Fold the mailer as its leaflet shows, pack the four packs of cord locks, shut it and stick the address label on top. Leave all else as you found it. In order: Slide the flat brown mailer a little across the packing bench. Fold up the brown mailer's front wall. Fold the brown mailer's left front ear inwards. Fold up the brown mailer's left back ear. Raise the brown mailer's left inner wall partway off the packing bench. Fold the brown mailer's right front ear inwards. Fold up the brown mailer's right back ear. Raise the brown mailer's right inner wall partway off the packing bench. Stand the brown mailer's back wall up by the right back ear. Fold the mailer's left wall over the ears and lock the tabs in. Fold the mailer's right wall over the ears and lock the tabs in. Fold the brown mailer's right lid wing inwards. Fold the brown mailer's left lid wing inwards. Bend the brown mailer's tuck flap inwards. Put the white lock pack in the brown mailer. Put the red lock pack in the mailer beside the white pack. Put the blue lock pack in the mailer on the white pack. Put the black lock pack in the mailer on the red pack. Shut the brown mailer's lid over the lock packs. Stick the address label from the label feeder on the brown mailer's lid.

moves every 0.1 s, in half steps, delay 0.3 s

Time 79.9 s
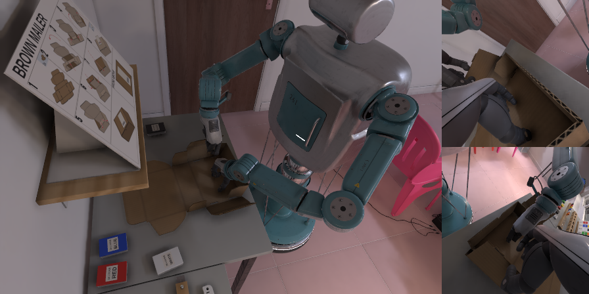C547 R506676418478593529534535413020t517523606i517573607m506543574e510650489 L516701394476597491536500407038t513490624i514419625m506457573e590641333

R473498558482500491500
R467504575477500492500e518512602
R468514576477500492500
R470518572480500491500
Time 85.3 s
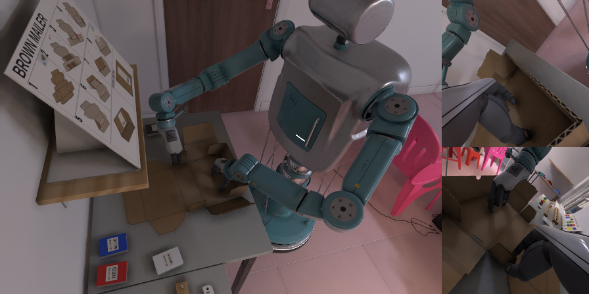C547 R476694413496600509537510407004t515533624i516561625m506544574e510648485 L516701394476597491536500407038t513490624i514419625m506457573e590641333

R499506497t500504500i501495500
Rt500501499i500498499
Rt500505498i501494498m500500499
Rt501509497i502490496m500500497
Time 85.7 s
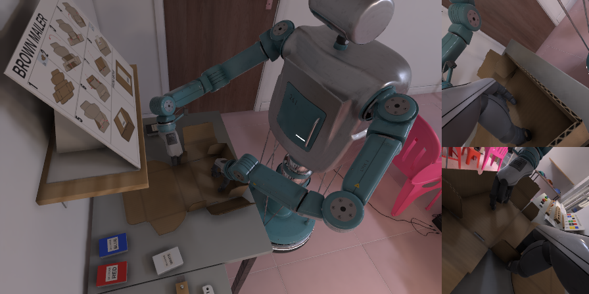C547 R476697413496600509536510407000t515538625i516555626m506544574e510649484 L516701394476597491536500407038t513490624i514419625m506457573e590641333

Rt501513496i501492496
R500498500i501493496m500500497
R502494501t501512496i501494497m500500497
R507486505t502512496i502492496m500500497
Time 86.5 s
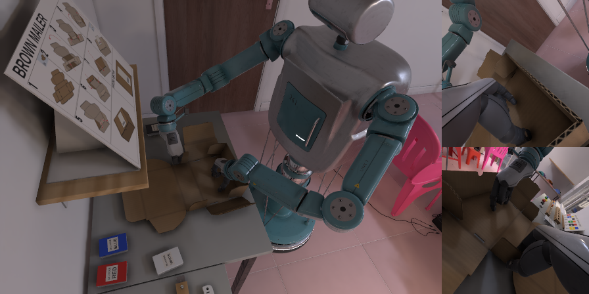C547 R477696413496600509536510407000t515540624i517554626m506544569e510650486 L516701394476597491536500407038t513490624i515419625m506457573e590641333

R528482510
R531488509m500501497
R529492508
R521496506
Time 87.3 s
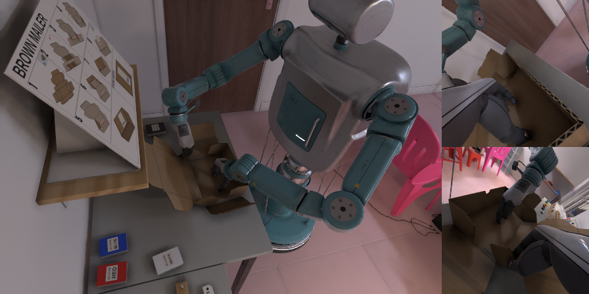C547 R486690417496599509536510407000t514540624i517553626m506545563e512652494 L516701395476597491536501407038t513490624i515419625m506457573e590641333

R503502499500500500500t506527487i505473485
R508502501497500509500t506529485i506471483
R515502505493500521500t506529485i506471484m500500499
R521502507491500526500
R523504506490500528500
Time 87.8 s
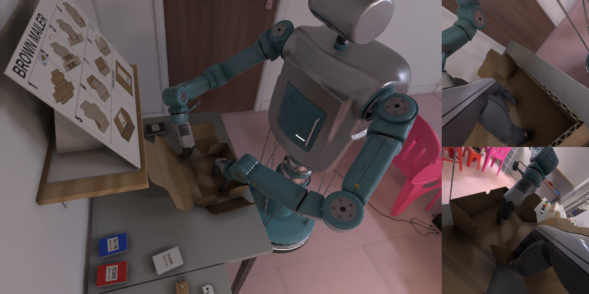C547 R486690417495599509536510407000t515540624i517552625m507545564e512652494 L516701395476597491536501407038t513490624i515419625m506457573e590641333

R521506506490498528500
R521508506490498528500
R521510507491500526500
R521512507491500526500
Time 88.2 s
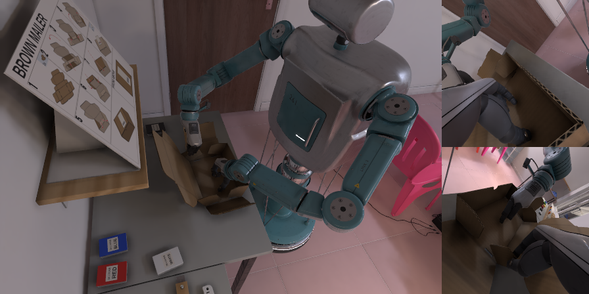C547 R489689418475597501533510406000t515541624i517552625m507545563e515656502 L516701395476597491536501407038t513490624i515419625m506457573e590641333

R521516507490498528500
R521518507490498528500
R519520507490500528500
R517522506490500528500
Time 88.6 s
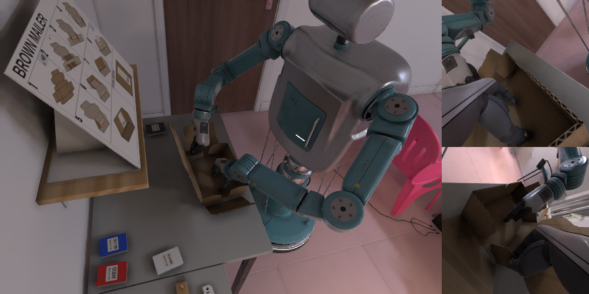C547 R492690420455589494532509406000t515541624i517552625m507545563e521659510 L516701395476597491536501407038t512490624i515419625m506457573e590641333

R517524506491500526500
R517526506491500524500
R509522503496500516500
R506518502501500504500t508529486
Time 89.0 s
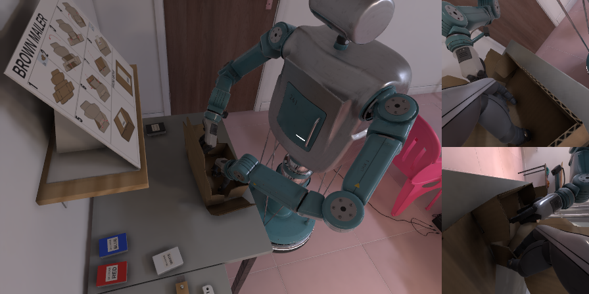C547 R496692421437577486530508405000t515541623i517552625m507545563e528663518 L517701395476597491536501407038t512490624i515419625m506457573e590641333

hold
hold
Le509516505
Le516536514
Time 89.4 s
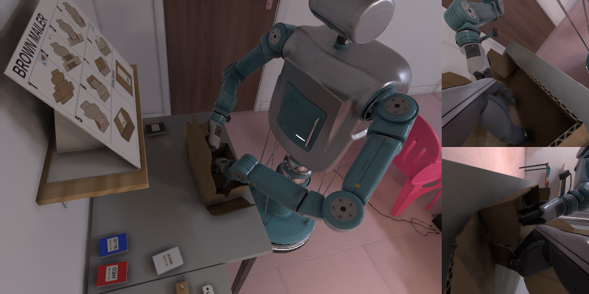C547 R496692421429569484529507404000t514541624i517552625m507545563e534665521 L517701395476597491536501407038t512490624i515419625m506457573e590641333

L500524494e523552523
Le526558528
Le526558533
Le525556537
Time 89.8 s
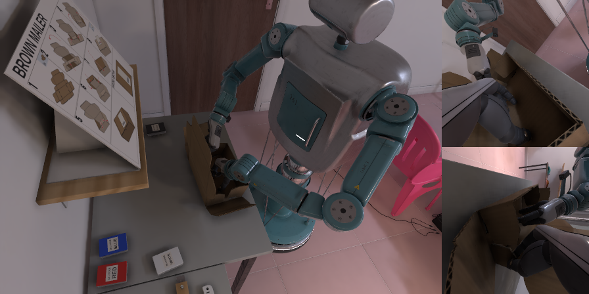C547 R496692421429569484529507404000t514541624i517552625m507545563e534665521 L516701395476597491536501407038t512490624i515419625m506457573e591644334

Rt509530485 Le526554541
Le523550542
R506518502
Le512518515
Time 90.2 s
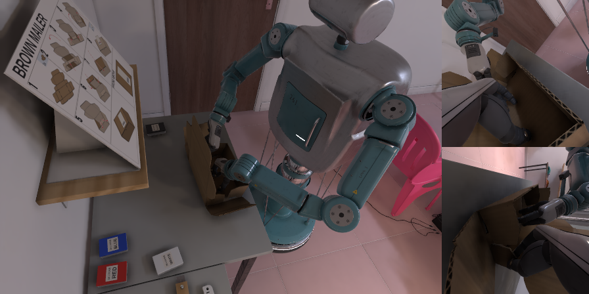C547 R496692421429569484529507404000t514541624i517552625m507545563e534665521 L516701395476597491536501407038t513490624i515418625m506457573e595654340

hold
hold
R504516501504498495500 L504478489502502494500
R504514501505498493500 L507432481503502492500m500500501
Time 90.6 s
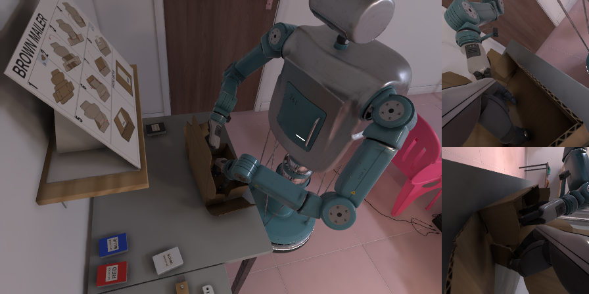C547 R496692421429569484529507404000t514541624i517552625m507545563e534665521 L516701394476597491536501407038t513490624i515418625m506457573e598660345

R502510501505500493500 L505396474505502493500
R502510501505500493500 L512394468503500491500t500503499i500498500m500500501
R502510501 L512402460506498489500i500497500m500500501
R502508501504500495500 L513416458508496490500t500503500
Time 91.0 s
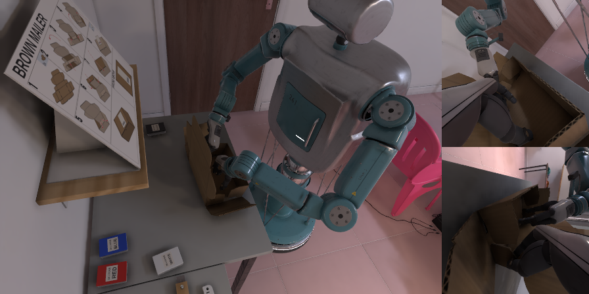C547 R496692421431570484529507405000t515540624i517552625m507545563e533665521 L517691392479597493535500406042t515492625i515414625m506457573e597658343

L514446462512488490500i500498500
L515474469519478490500
L516492474522472491500
L518496474522470493500t500501500i500499500
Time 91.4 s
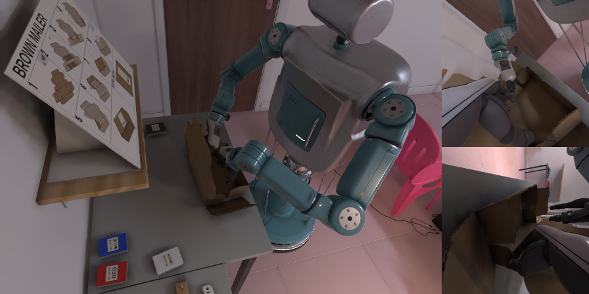C547 R496692421433573485530508405000t515540624i517552625m507545563e532664520 L521672384486599497537502407046t515495624i515412625m506457574e594650336

L517500476522470491500
L517500476524472492500i500499500
L517500476524470492500t500501500
L519500477524470492500i500499500
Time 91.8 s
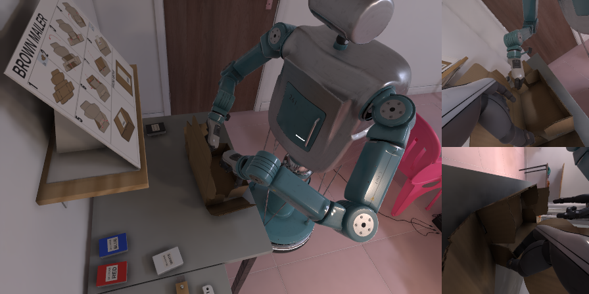C547 R496692421433573485530508405000t515540624i517552625m507545563e532664520 L524670379491599510556513418048t515496625i515411625m506457574e601651333

L519500477522470493500
L518502474522470493500t500501500i500499500
L519500477524470492500
L519500477524472492500t500501500i500499500
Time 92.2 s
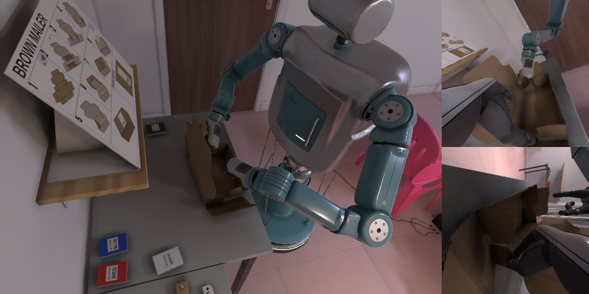C547 R496692421433573485530508405000t515540624i517552625m507545563e532664520 L528669375493596526573522436049t515497625i515410625m506457574e611653331

L519500477522472491500t500501500
Rt509530485 L520502475522470491500t500501500i500499500
L519502477524470492500t500501500
L519500477524470492500t500501500i500499500
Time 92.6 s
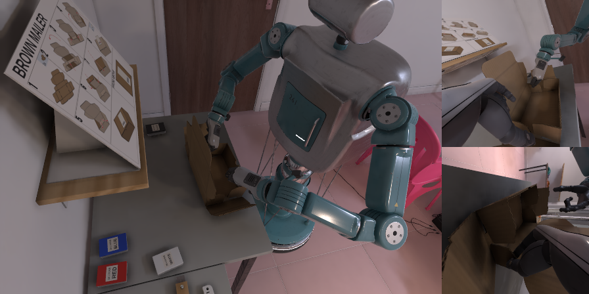C547 R496692421433573485530508405000t515540624i517552625m507545563e532664520 L532669370491591540586527457050t515497625i515409625m506457574e622655330

L519500477522470491500t500501500
L521500478522470493500t500501500i500499500
L521502478522470493500
L521502478524472492500t500501500i500499500
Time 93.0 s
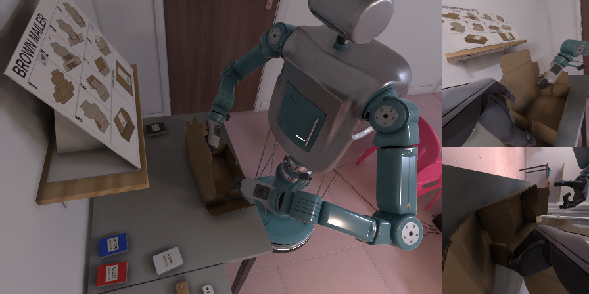C547 R496692421433573485530508405000t516540624i517552625m507545563e532664520 L536668366486584553595527483051t515498625i515408625m506457574e633655330

L519502477524472492500
L520504473522472493500
L523516459517480495500
L525532447513488500500
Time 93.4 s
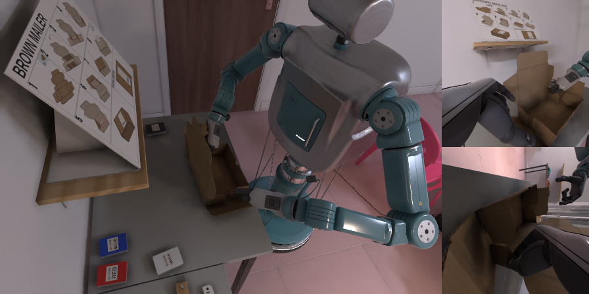C547 R496692421433573485530508405000t516540624i517552625m507545563e532664520 L540668361478574563597522508053t515499625i515407625m506457574e643654331

L522548451
L515558465501500503500
L502562494
L491558518499500502500
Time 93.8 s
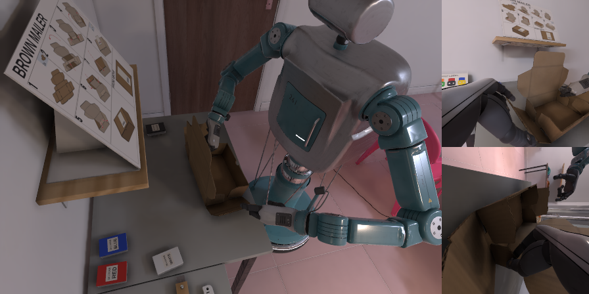C547 R496692421433573485530508405000t516540624i517552625m507545563e532664520 L545672352471567568596518523053t515500625i515407625m506457574e652653333

L493536521
L497512509500500500500
hold
hold
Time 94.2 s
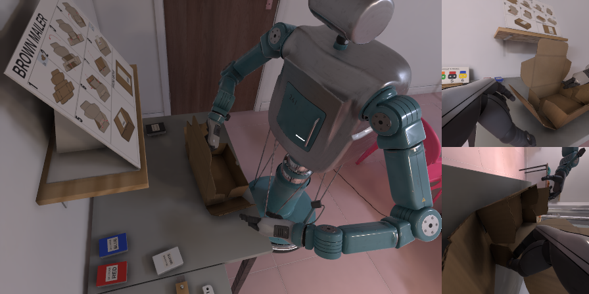C547 R496692421433573485530508405000t516540624i517552625m507545563e532664520 L545684352470567568595519523053t515500625i515407625m506457574e653658338

hold
hold
L501500498
L503500497
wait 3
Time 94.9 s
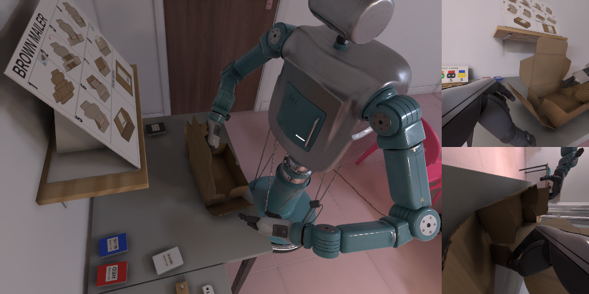C547 R496692421433573485530508405000t516540624i517552625m507545563e532664520 L545685352470567568595519523053t515500625i515407625m506457574e653659339

R500508500501500496500t509529485i506473485 L491498518
R500508500502500494500t509528486i506474486 L485496537
R498508499502500494500 L481488546501502504500
R498508499504500495500 L483478547503506510500
Ri505475487 L484478551502508513500
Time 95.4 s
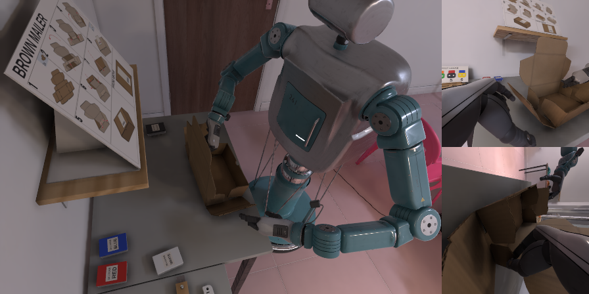C547 R496692421433573485530507405000t516540624i517552625m507545563e532664520 L545685353470567568595519523053t515500625i515407625m506457574e653659339

L482486555501508515500
R499508502501500498500 L482498557503508516500
Rt507527487 L479506558505510515500i502499501
L479516558506514513500
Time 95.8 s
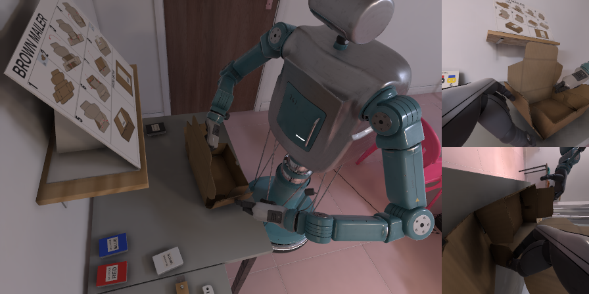C547 R496692421435575486530508405000t516540624i517552625m507545563e530663519 L542681364469565570595525519053t515500625i515407625m506457574e651662341

L481524553506516513500
L484530543509516505500
L486534538512516496500
L484528528510514491500i502498499
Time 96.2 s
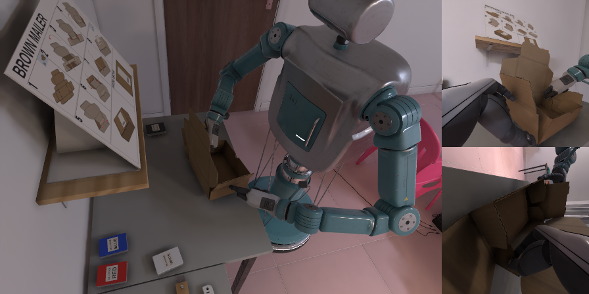C547 R496691421435575486530508405000t518540624i517552625m507545563e530663519 L537681375467559574593535514054t515500625i514406626m506457574e647667347

R508512495t502527487i505477488 L484520520506510489500i503495499
Rt498528487i505476487 L479514518501506492500i503491499
L476510513496502492500i502487499
L473506509493498491500i502484499
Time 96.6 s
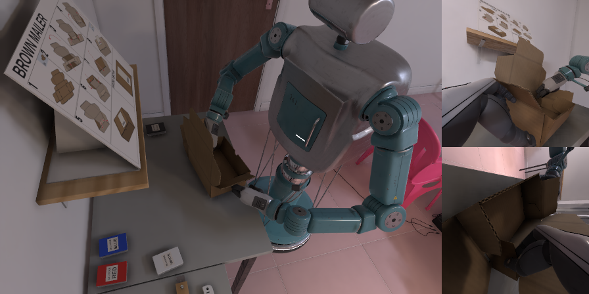C547 R495691422435574487529509405000t521539624i517550625m507545563e530663519 L535686380472553580593535510050t515500625i514413626m506457574e641671351

L475506510487496489500i502482498
L478508513478494484500i502480497
L484512515474492478500i502478497
L488510517473490475500i503481497e476500496
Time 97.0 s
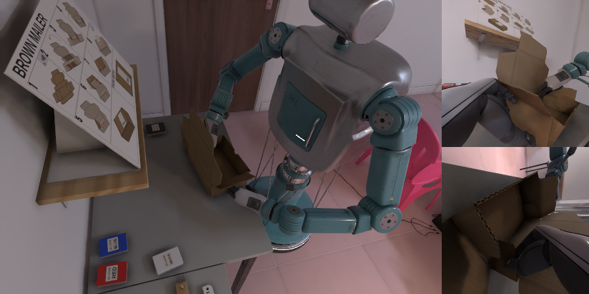C547 R495692422434574488528509405000t520537625i517549624m507545563e530663519 L532688380473555579595531510048t515500625i515417626m506457574e638671350

L492510516473490473500i505485498e472508507
L493508514473490473500i506491498e467512514
L494508511471488475500i506497500e465512515
L497508509468488478500i504502501
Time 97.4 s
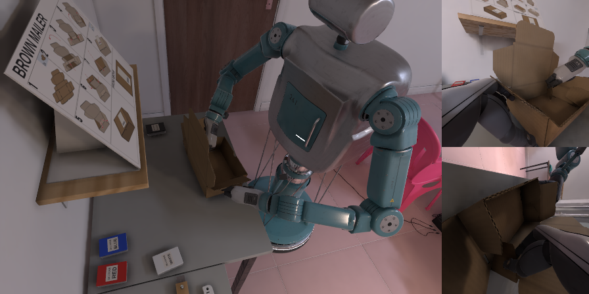C547 R494692422434574488528510404000t520536625i517549624m507545563e530663519 L529689380475571566597520515056t515500625i513402624m506457574e636669347

L497508509466488481500i503506502
L497508508465488485500i502508503
L500508506468488488500i502509502
L498504506479494493500i502508502
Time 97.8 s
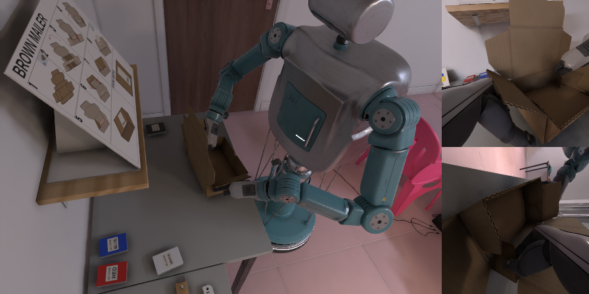C547 R495691422434574488528509404000t520537625i517549624m507545563e530663519 L529691380480585548597509525060t515500625i516393622m506457574e631672350

L499502504i501507501
L499502504495502496500i500506501
hold
hold
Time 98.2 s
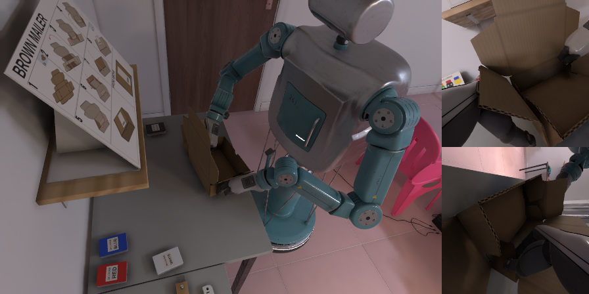C547 R495691422435575487529508405000t520537625i517549624m507545563e530663519 L529692379482594529594508533055t515500625i517403625m506457574e627674355

Rt499532485i505476486 L507502492504502501500i499502500
Rt499533484i505475485 L516500480509502503500
L520500473511502504500
Rt500531485i506473484 L521498471511502506500i500499500
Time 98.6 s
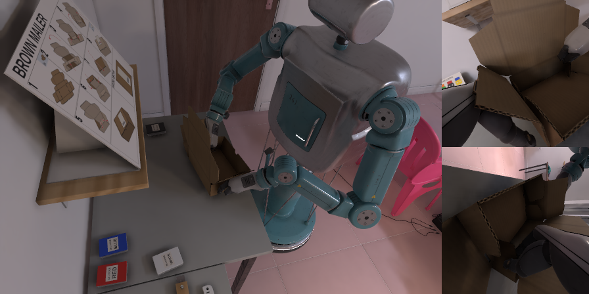C547 R495691422435575487529508405000t520537625i517549624m507545563e530663519 L529692380482594528594508532053t515500625i517407626m506457574e627674355

R499510504501498498500 L523500472512504507500i500498500
R497508508501496498500 L523498470514504507500i499498500
R496506511500494500500 L527496465518502509500
R495506513500494500500 L533492463521502512500
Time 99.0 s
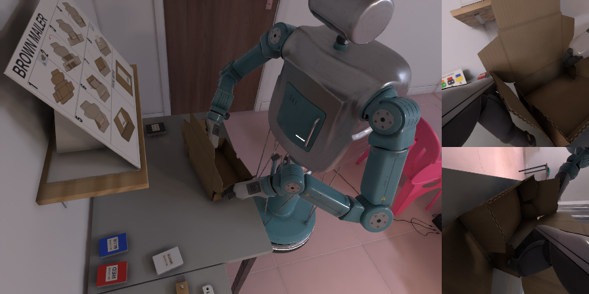C547 R496692421436575486530508405000t518539624i517550625m507545563e530663519 L533692375479591536594509532052t515500625i516409626m506457574e634672351

R495506513501494498500 L536490460525502513500
R495506515501494498500 L536490458525504513500
R495504515502494501500 L536490458525504513500
R495504513502496501500 L533490461525502513500
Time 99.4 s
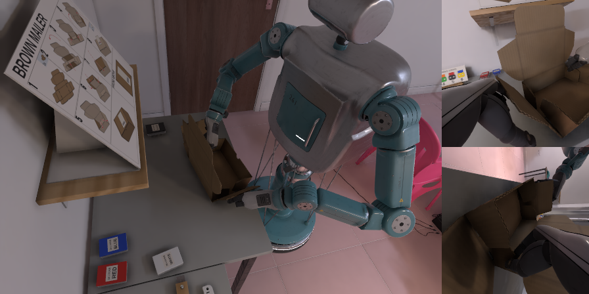C547 R496692423436575483533507406000t517539624i517550625m507545563e530661522 L538690369474584548594512531053t515500625i515407626m506457574e645666345

R497504509t504531485 L522494474516500508500
hold
L500500500
hold
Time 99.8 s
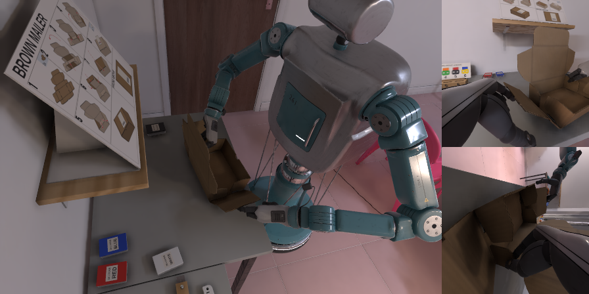C547 R495692425437575481537508407000t517539624i517550624m507545563e528659525 L546687361467571563594516531053t515500625i515407626m506457574e656655337

Rt505530486i506473485 L499500504
Rt505529486i506474485 L497496520501506503500
L495492537500510506500
Rt504528487i505475486 L491486543501510509500
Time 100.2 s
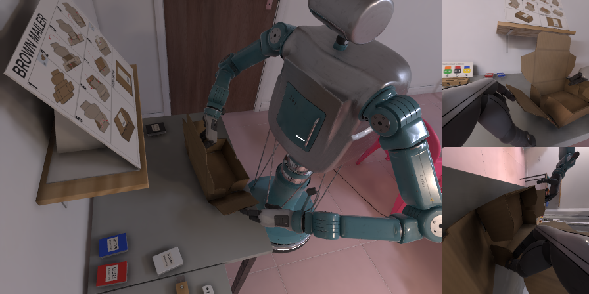C547 R495692426437575481537508407000t517539624i517550624m507545563e528658526 L547687359466569564593516532053t515500625i515407626m506457574e658653336

L486480546500508513500
L481476546502508513500
R500506500500500500500 L481476546502508513500
L481486546502508513500
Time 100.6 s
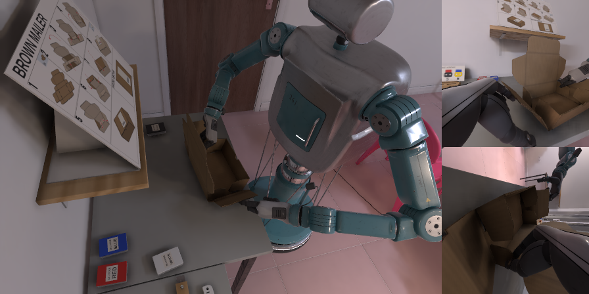C547 R495692426437575481537508407000t517538624i517550624m507545563e528658526 L545685366467567567594521527053t515500625i515407626m506457574e656655337

R501508503499500502500 L482496549503508514500
R501508503499500504500t505528487i505476486 L482506551506510513500i501499500
R501510503499500504500 L480512548506512513500
L480522544505514510500i501499499
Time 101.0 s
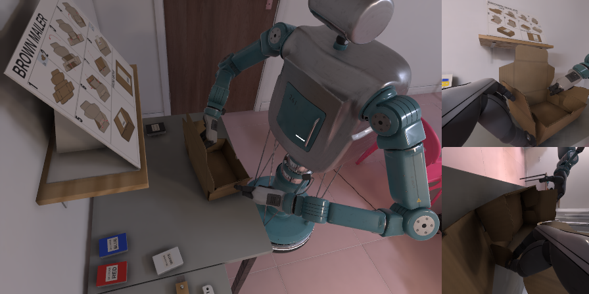C547 R495692426437575481537507407000t518538624i517550624m507545563e528658526 L541681377464563569593530521053t515500625i514407626m506457574e653660340

Ri505477487 L483528541502514507500
L489520526
Li501500500
hold
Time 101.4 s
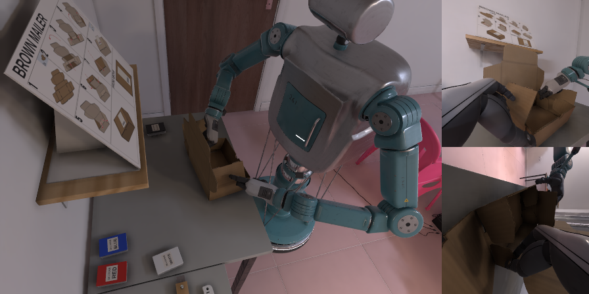C547 R496692426435573480537507407000t518538624i517550624m507545563e530659527 L538684387465557575592537515054t515500625i515406625m506457574e648665345

hold
R502508501499500502500 L505504508501498498500i500502501
L507506515503498497500
Rt506528487i505476487 L505512517509502493500
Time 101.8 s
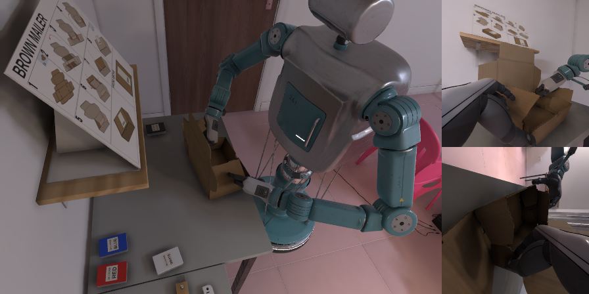C547 R495692426435573480537507407000t518538624i517550624m507545563e530659527 L537685389466557575592538513054t515500625i516405625m506457574e646667347

R500510500500500500500 L495516513514506490500i500504501
L488516509510504491500
L485512507501502492500
L480508501496498494500i499504501
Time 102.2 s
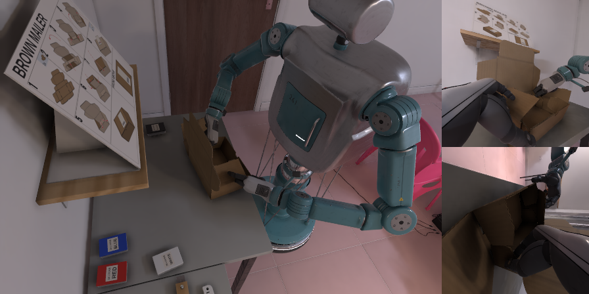C547 R496692426434572479537507407000t518538624i517550624m507545563e530659527 L537686391467554577592536515055t515500625i516404625m506457574e647668348

L477506494496496494500
L477508492491494488500t500495500i499504500
L481508495485494484500t500488501i499509500m500500497
R502508501 L486510497480490480500t501480501i500517500
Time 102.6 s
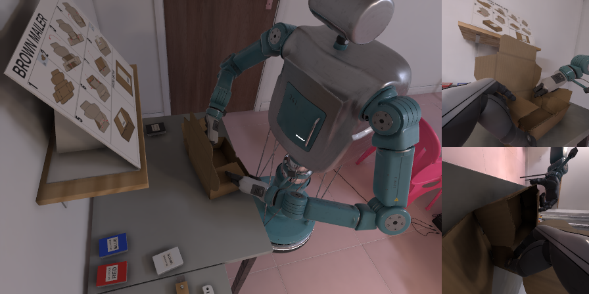C547 R496692426433572479537507407000t519538624i517550624m507545563e530659527 L534687392469554578593532515055t515502624i516407626m506457574e643669348

L491510497477486477500t501483501i499515500m500500497
L491510497475484474500t502489501i499508500m500500497
L493512495476482472500t502493501i498503500m500500497
L495514496474480472500t503496501i497501500m500500497
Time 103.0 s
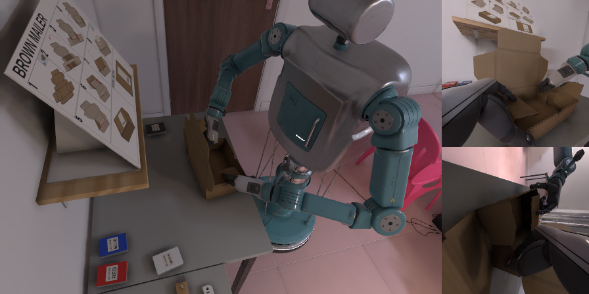C547 R495692426433571479537507407000t519539624i517550624m507545563e530659527 L531688391471565570596524517049t514498624i517412626m506456572e639669348

L496518494472478471500t502498501i496499500m500500497
R503508499 L496522492472478473500t502500500i495498500
L500526489471478475500t502498500i495500500
L502530488468478478500t502498500i494499499m500500502
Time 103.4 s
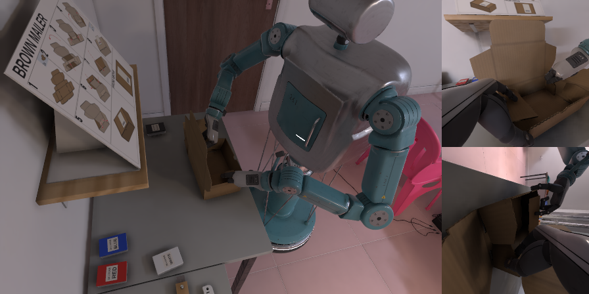C547 R495692426433571479537507407000t519539624i517550624m507545563e530659527 L531688391474580554596514524048t513497625i520411626m506456568e635673354

Rt505526488 L502530488470480478500t501503499i496497499m500501507
L502530488481484482500i495498499m500500506
L503528486493490485500t500503500i493500500m500500505
Li492503500m500499502
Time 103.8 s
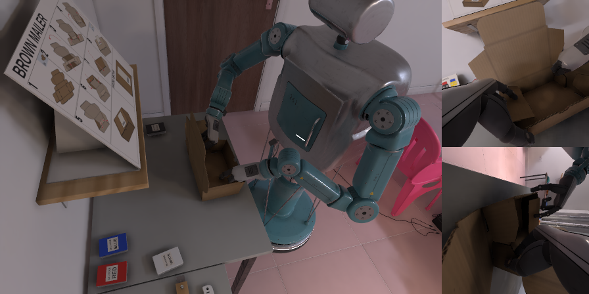C547 R496692426433572479537507407000t519539624i517550625m507545563e530659527 L530689391476591533593512534049t515496625i522407626m506457568e629677361

Li491505500
L501526485i490506501
L501524485500496489500i489507501
L501520485496504492500i489507501
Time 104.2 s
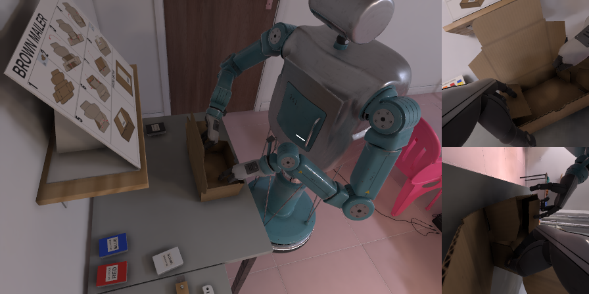C547 R496692426434572479537507407000t519539624i517550625m507545563e530659527 L531689390477594527593512536056t515500625i523402625m506457574e627677363

L503512486494516498500i490509500
L501506485499520502500i490511500
L501502485508520503500i490512500
L501502485516518504500i493511500
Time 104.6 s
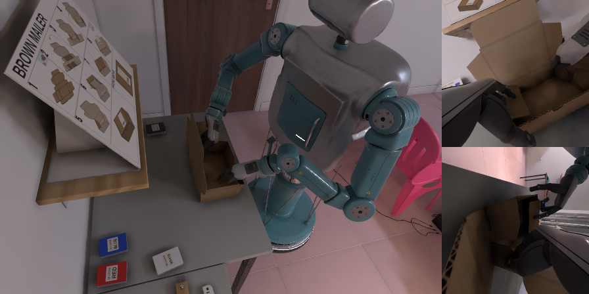C547 R496692426434572479537507407000t519539624i517550625m507545563e530659527 L530689390477594526594515531056t515500625i518402625m506456574e627677362

L501502485525518502500i496510500
L501502485530516505500
L500502487532516505500
L500502487532516505500i497504500
